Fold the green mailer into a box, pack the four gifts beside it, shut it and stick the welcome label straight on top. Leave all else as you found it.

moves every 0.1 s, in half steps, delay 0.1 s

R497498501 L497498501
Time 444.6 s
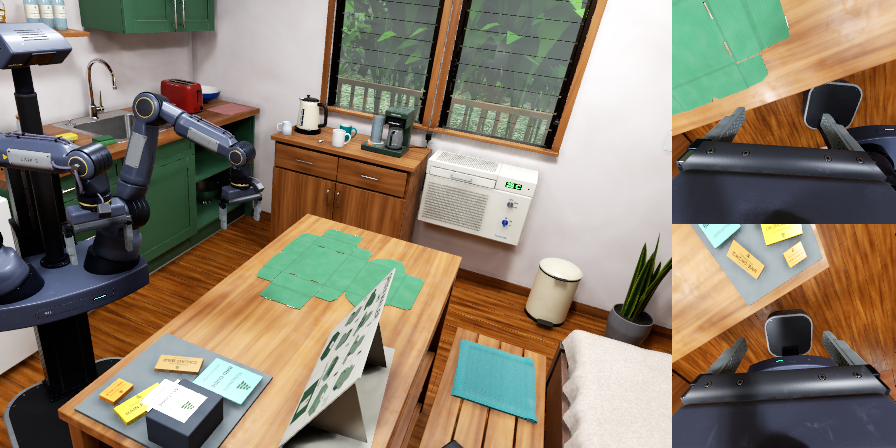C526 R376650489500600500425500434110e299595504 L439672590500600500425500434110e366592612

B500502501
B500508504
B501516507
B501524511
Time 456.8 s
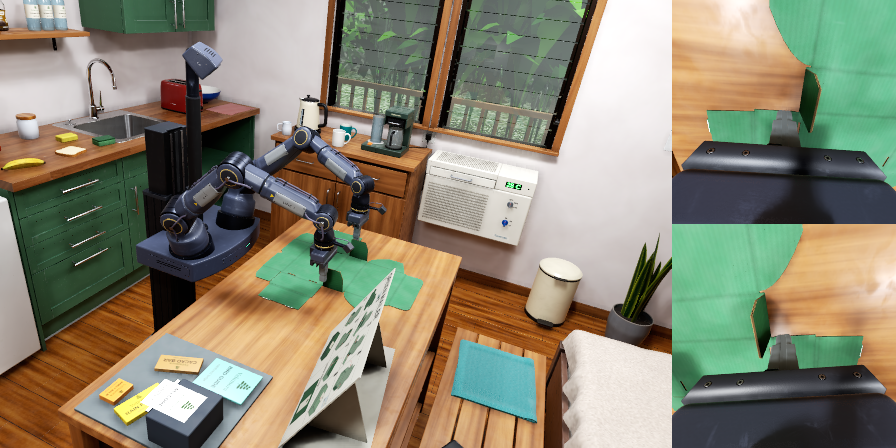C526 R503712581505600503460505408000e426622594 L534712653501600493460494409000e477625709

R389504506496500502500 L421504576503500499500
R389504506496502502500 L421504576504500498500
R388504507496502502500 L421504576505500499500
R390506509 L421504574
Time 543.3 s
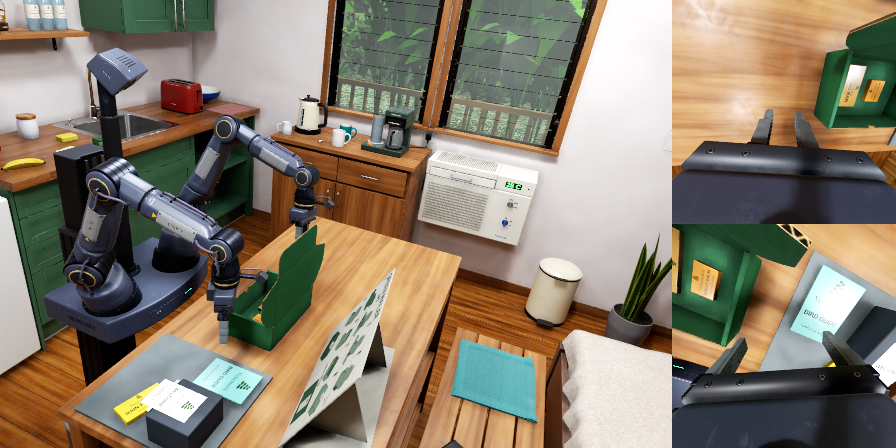C526 R449695487500600500504500400110e378612511 L488690596500598481461483410030e421610640

R510498445500538500500
R512498444500538500500
R512498444498538499500
R511500446498536499500
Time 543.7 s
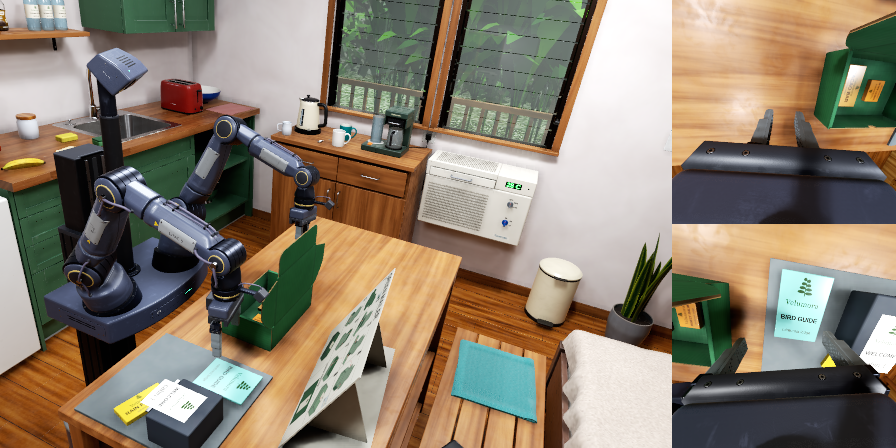C526 R451695476500600500477500403110e383616509 L488690596500598481461483410030e421610640

R510498448500534500500
R505500468500522500500
R500500488
hold
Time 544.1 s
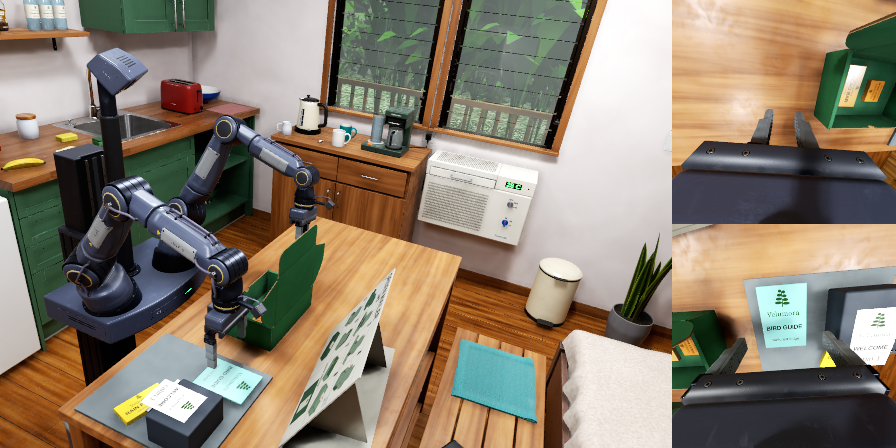C526 R453695468500600500461500408110e387619507 L488691596500598481461483410030e420610640

hold
R500532500
R501564498500502500500e522516499
R501580498e527520498
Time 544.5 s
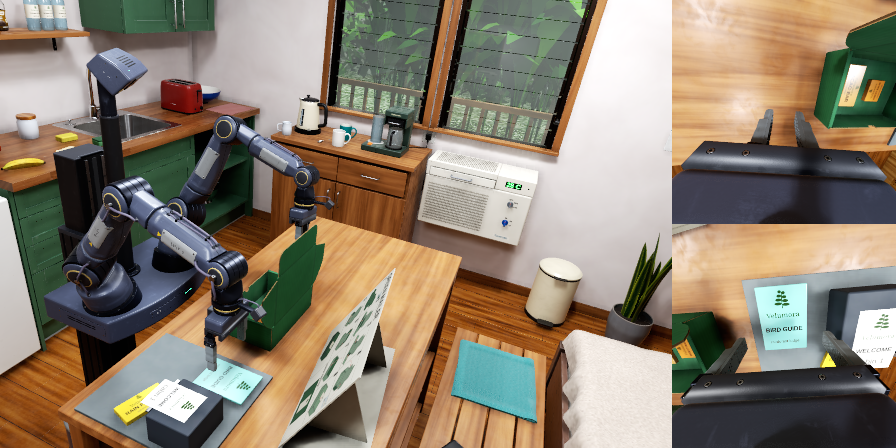C526 R453702468500600500461500408110e389620507 L488690596500598481461483410030e420610640

R498574499
R498566499
R500556500
R499540502
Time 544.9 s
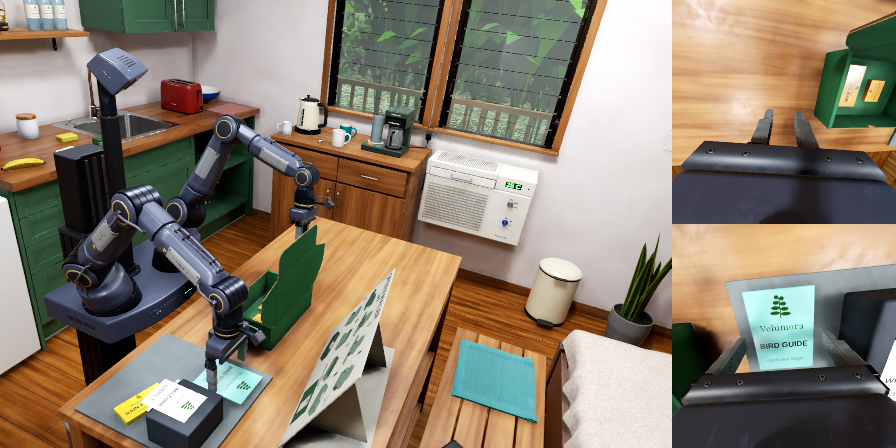C526 R454716468500600500460500408110e393624505 L488690596500598481461483410030e421610640

R497524501
R497510501
hold
hold
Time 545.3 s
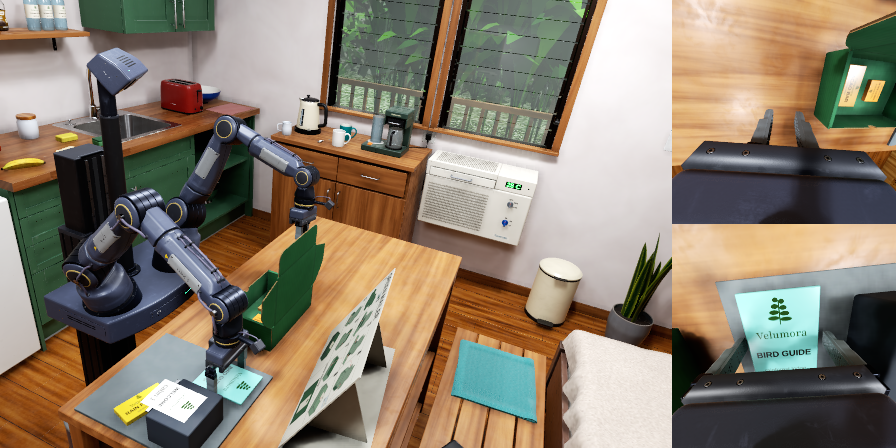C526 R453720468500600500460500408110e394625505 L488690596500598481461483410030e420610640

R499498502501500498460
R500498500501500498460
R498498499500500500460
R497498501500500500460
R497498501500500500490
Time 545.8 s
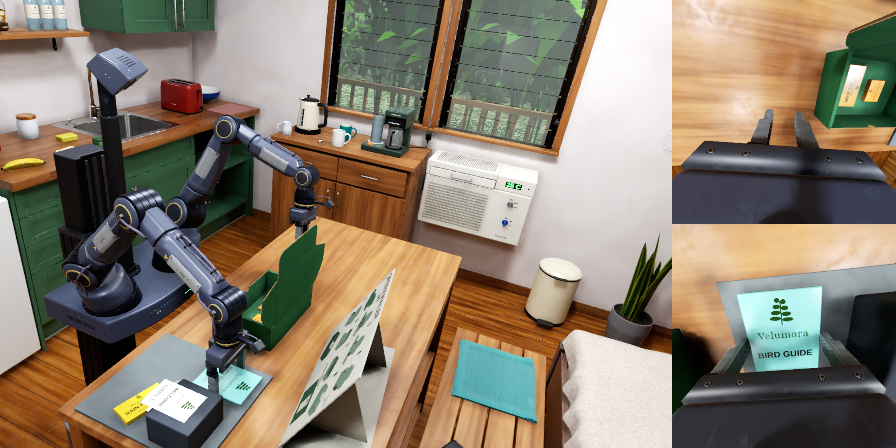C526 R454720468500600500460500408099e394625505 L488690596500598481461483410030e421610640

R497498501500500500490
R497498501500500500490
hold
hold
R500498500
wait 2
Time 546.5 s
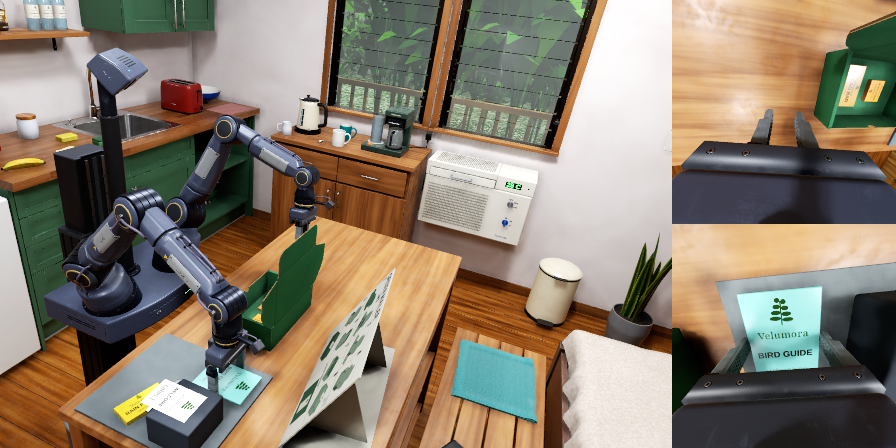C526 R454720468500600500460501408099e394625505 L488690596500598481461483410030e421610640

hold
R497488501
R497470501
R497434501
R495406504
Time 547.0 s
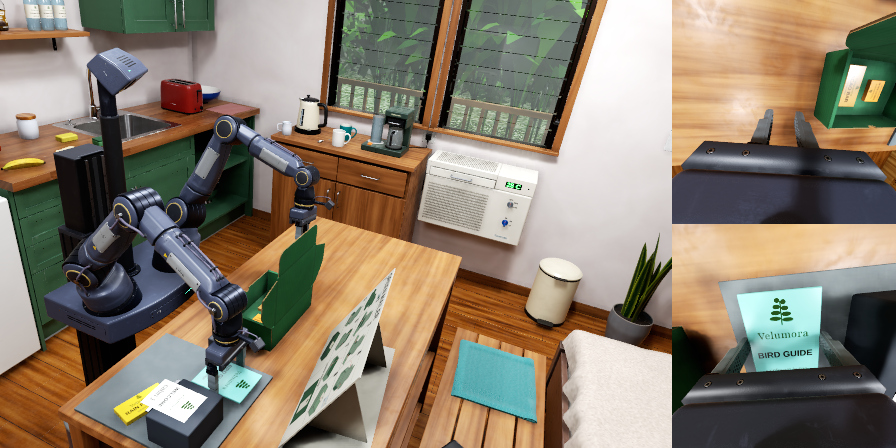C526 R453716468500600500460501408099e391623505 L488690596500598481461483410030e420610640

R488406512500494500500
R479420523500488500500
R467446536499478502500
R455466548499470502500
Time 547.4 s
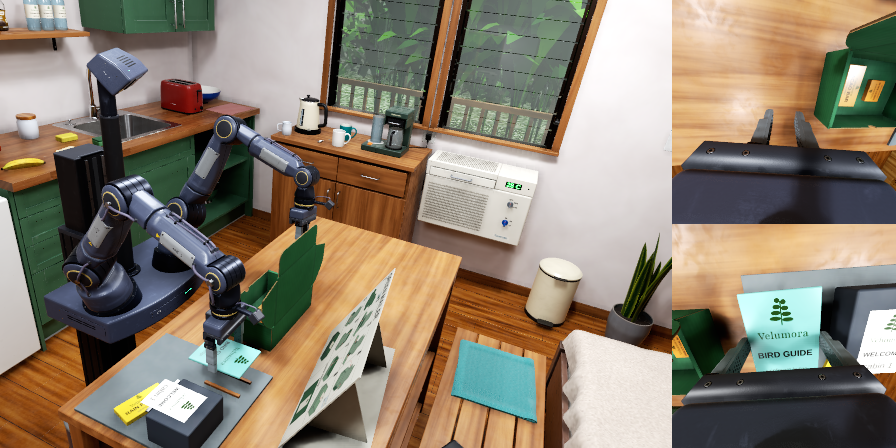C526 R451697471501600500466500406099e383616508 L488690596500598481461483410030e421610640

R446482559500464500500
R441492563500464500500
R439496566500462500500
R442496565500460500500
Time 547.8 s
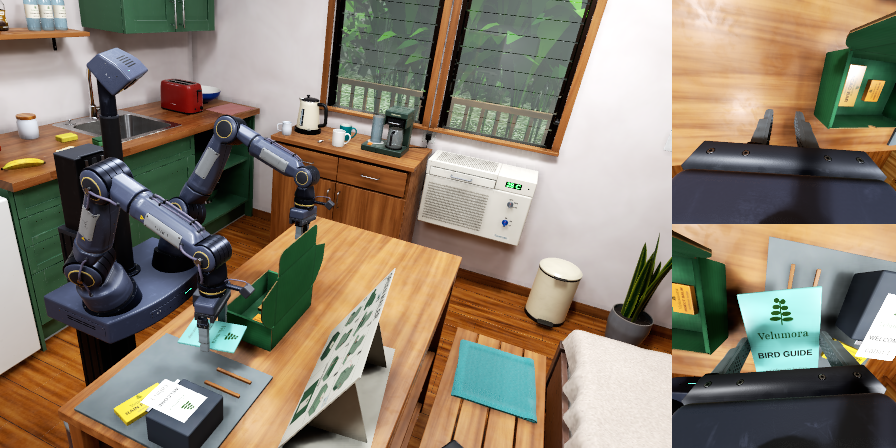C526 R439694484501600500491500400099e368608511 L488690596499598481461483410030e421610640

R449496565502460501500
R464498564502462501500
R488498563500460500500
R511498563500460500500
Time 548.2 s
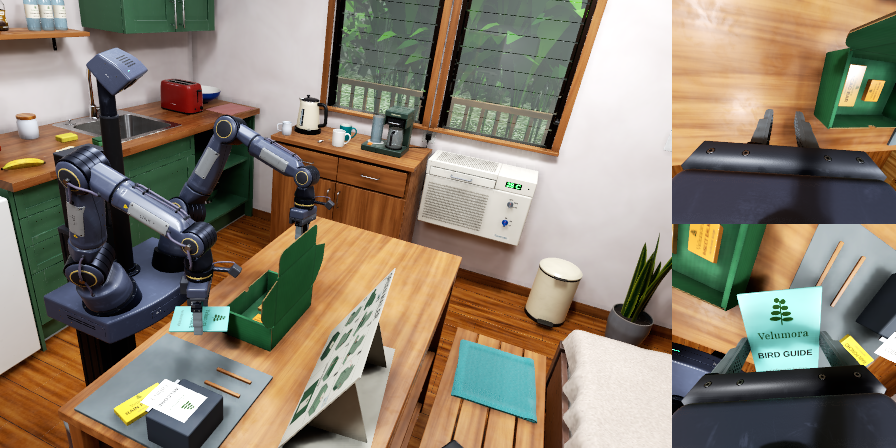C526 R430694497501600500520500402099e359605512 L488690596500598481461483410030e421610640

R536498561499460502500
R553498560500462500500e550508521
R563498561500460500500e558510523
R564498560500460500500e559514522
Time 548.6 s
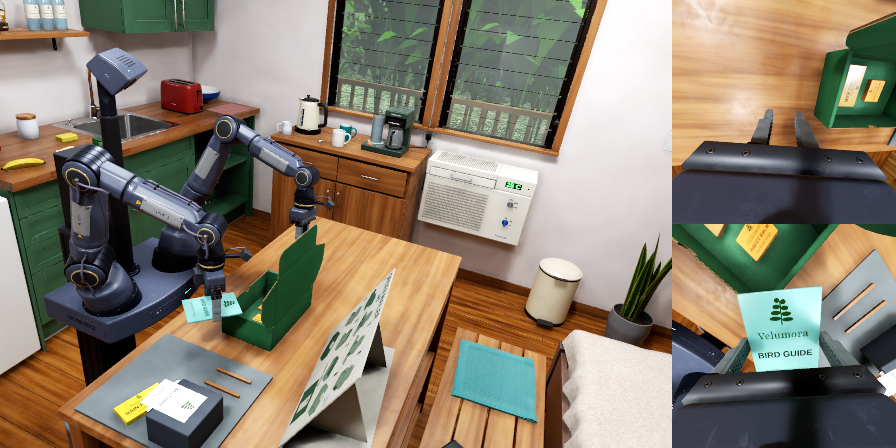C526 R439694510500600500548500412099e368607516 L488691596500598481461483410030e421610640

R563498559501460498500e559516519
R563498559501460498500
R563498559501460498500
R565500558500460500500
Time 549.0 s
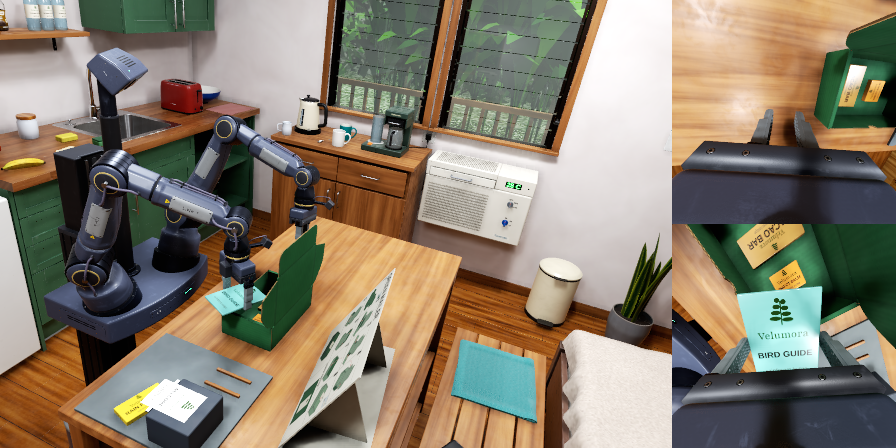C526 R453694523500600500571500430099e380611520 L488690596500598481461483410030e421610640

R562502556500462500500
R557506553501464498500
R546520544501472498500
R536536533501478498500
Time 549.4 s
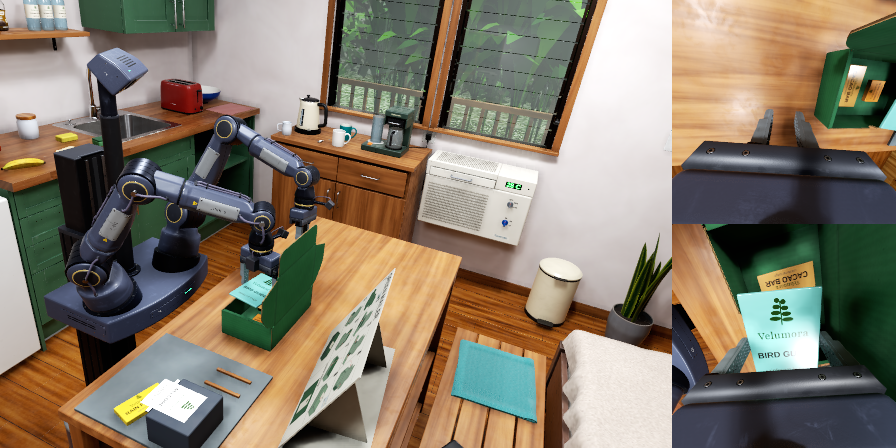C526 R466695534500600500588500452099e392617525 L488691596500598481461483410030e421610640

R521556520501486498500
R511572509500492500500
R501582503
R499582502
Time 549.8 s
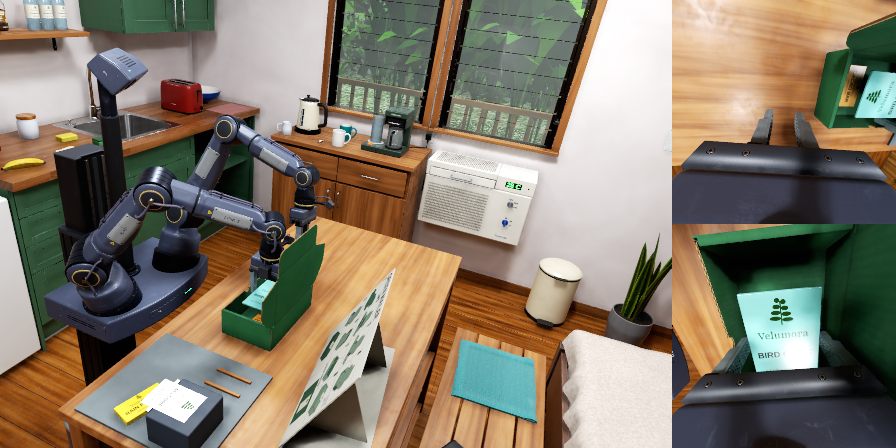C526 R470708538499600500592501460099e399622526 L488690596500598481461483410030e421610640

R498558499499500497500
R497528498
R497512498
R498504499500500500510
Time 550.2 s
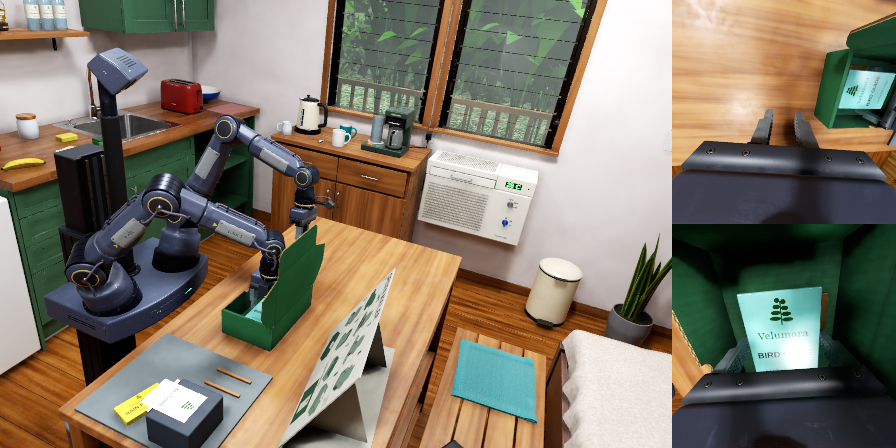C526 R470719538500600500592500460099e401624526 L488690596500598481461483410030e420610640

hold
hold
hold
hold
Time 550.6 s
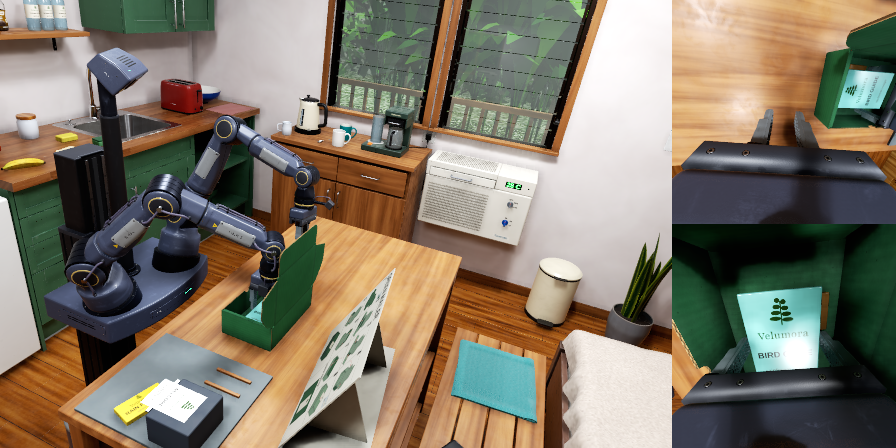C526 R470719538500600500592500460106e401625526 L488691596500598481461483410030e421610640

hold
hold
hold
R497476501
R496452500
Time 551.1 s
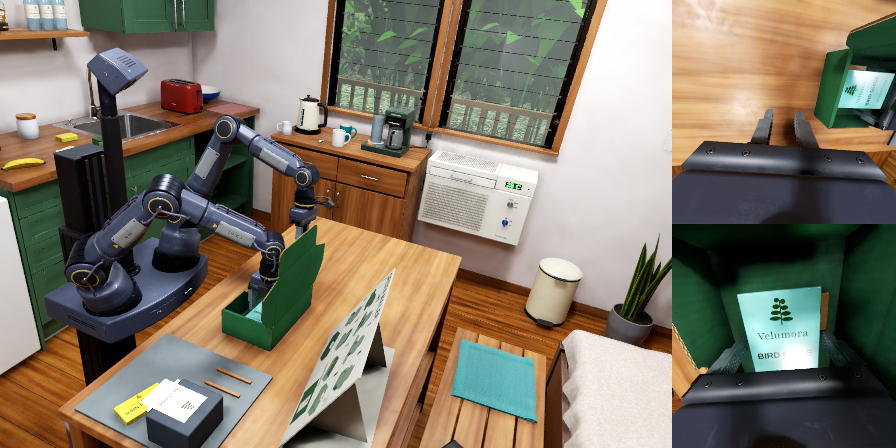C526 R470718538500600500592500460109e401624526 L488691596500598481461483410030e421610640

R495426497
R492414493500502500460
R480422483503502499460
R464440471504502498460
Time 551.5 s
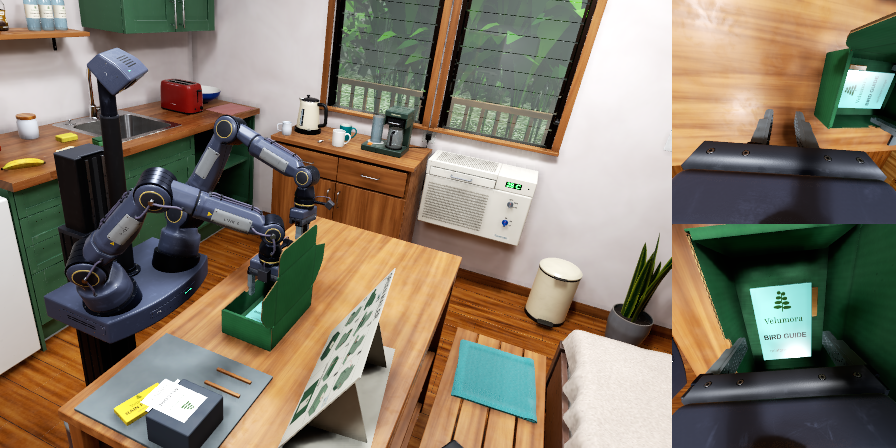C526 R469702537501600500591500460101e394619524 L488691596500598481461483410030e421610640

R446460454507504497467
R436478443508506495500
R428492433508506495500e427468463
R424498433508506495500
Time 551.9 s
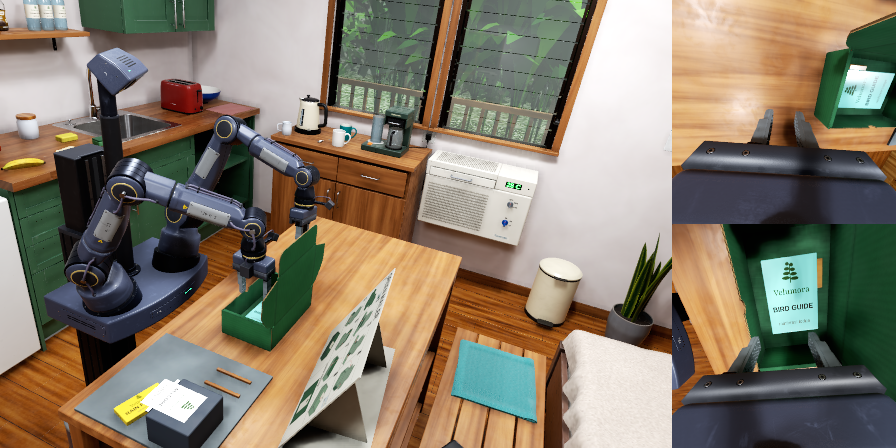C526 R456697525504600505590499456069e380612516 L488690596499598481461483410030e421610640

R420498431509506496500
R422498432509506496500
R421498429508506495500
R422498432508506495500
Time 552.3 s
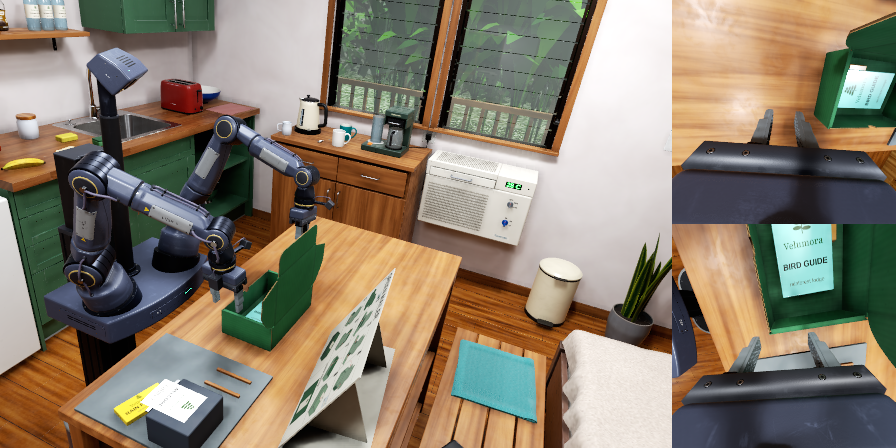C526 R440697511508599511588498452068e363607509 L488690596499598481461483410030e421610640

R422498432508506495500
R425500431509506496500
R427502428509506496500
R432504427508506495500
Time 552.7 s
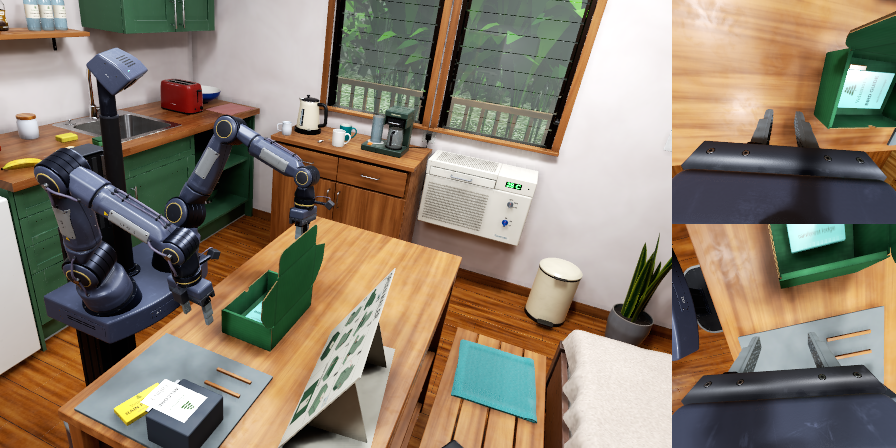C526 R424697496512598517586499448068e349606506 L488690596500598481461483410030e421610640

R438506421508508495500
R441510416508508495500
R451514415508506495500
R453516411508506495500
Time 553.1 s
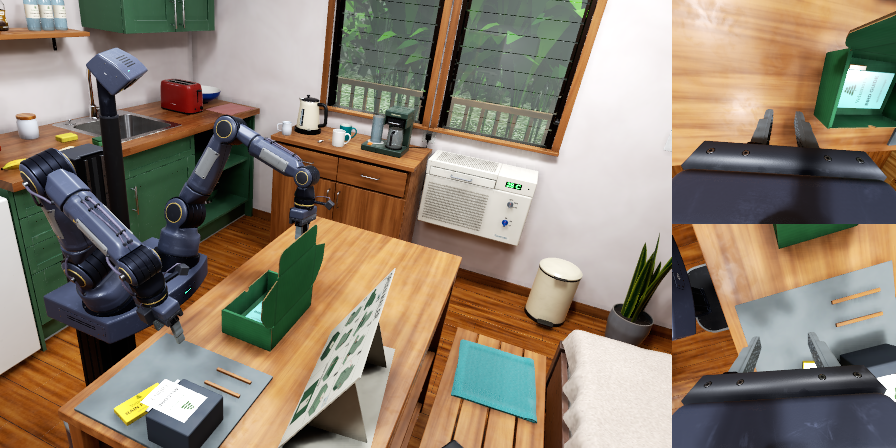C526 R413699478517596522583498444068e344607504 L488690596500598481461483410030e421610640

R455516408508506495500
R455516408508506495500
R454516409508506495500
R453516411508506495500
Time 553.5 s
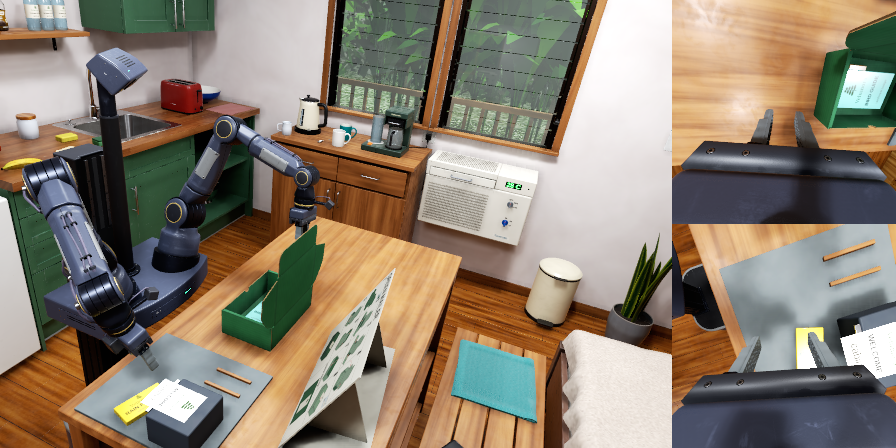C526 R403703459521594527580499440068e349610497 L488690596500598481461483410030e421610640

R454516409509506493500
R458516414508506495500
R474510447505504496500
R491504483501502498500
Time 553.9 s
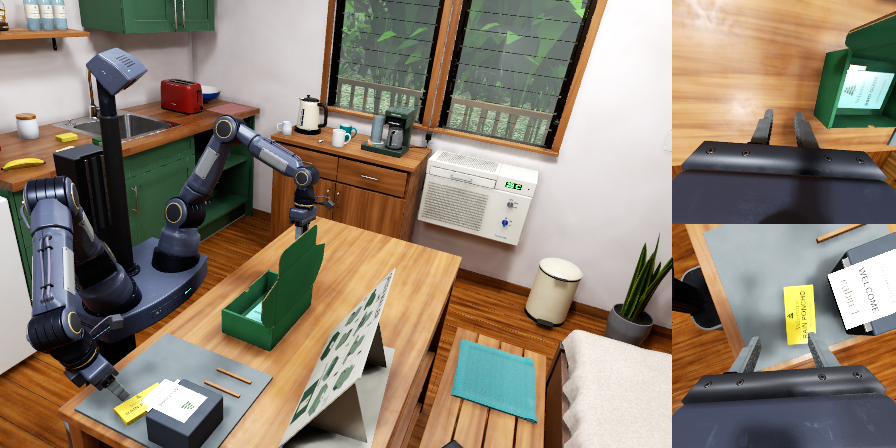C526 R396706442526591532578500437068e353616488 L488690595500598481461483410030e421610640

R499498502
hold
hold
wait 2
R500498504
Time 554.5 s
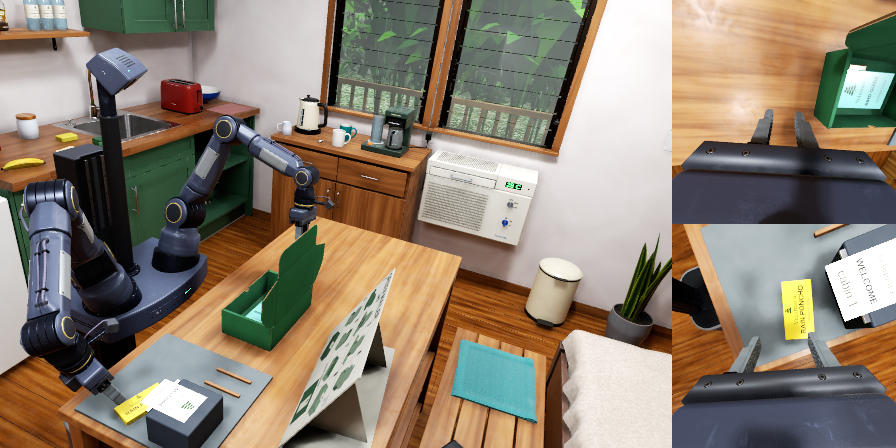C526 R396706442526591532578500437068e353616488 L488690596500598481461483410030e421610640

hold
hold
hold
R521520496500502500500e525512489
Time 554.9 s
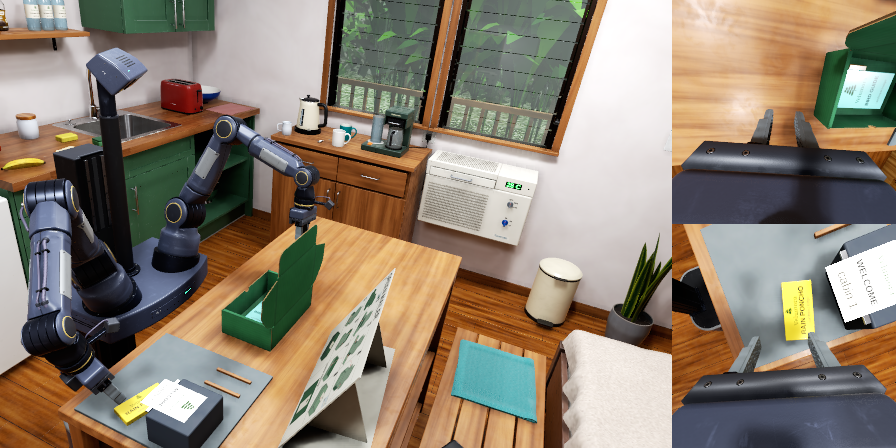C526 R396706442526591531578500437068e353616488 L488690596500598481461483410030e421610640

R538540490
R538546490
R525538494
R513532498
